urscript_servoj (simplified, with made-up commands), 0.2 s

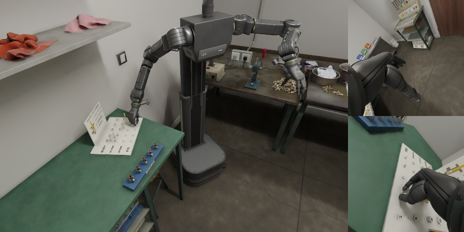R joints -63 11 39 97 42 -18 11, 30 -531 23, 0 0 -100, 64 -77 0, 5, tips 12 27 105, 13 51 106, 5 37 62, -8 34 55, -18 33 50. L joints 80 60 -87 118 50 -69 64, 523 221 316, 0 0 -100, -100 0 0, 81, tips 13 10 103, 18 -89 104, 3 -90 105, -11 -90 102, -24 -88 86. Torso joints 930. Base. Camera 1047 -675 880, -71 30 -64, 44 90 -6
right: servoj([-1.0918, 0.1873, 0.6780, 1.6930, 0.7310, -0.3105, 0.1928])
right: rq_move(240)
right: set_thumb([0.012, 0.027, 0.105])
right: set_index([0.013, 0.051, 0.106])
right: set_middle([0.005, 0.037, 0.062])
right: set_ring([-0.008, 0.034, 0.055])
right: set_little([-0.018, 0.033, 0.050])
left: servoj([1.3954, 1.0546, -1.5179, 2.0537, 0.8749, -1.1990, 1.1243])
left: rq_move(0)
left: set_thumb([0.013, 0.010, 0.103])
left: set_index([0.018, -0.089, 0.104])
left: set_middle([0.003, -0.090, 0.105])
left: set_ring([-0.011, -0.090, 0.102])
left: set_little([-0.024, -0.088, 0.086])
set_torso([0.930])
set_base([0.000, 0.000, 0.0000])

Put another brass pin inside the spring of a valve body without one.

right: rq_move(255)
right: set_thumb([0.012, 0.033, 0.105])
right: set_index([0.013, 0.045, 0.106])
set_base([0.000, 0.000, -0.0004])
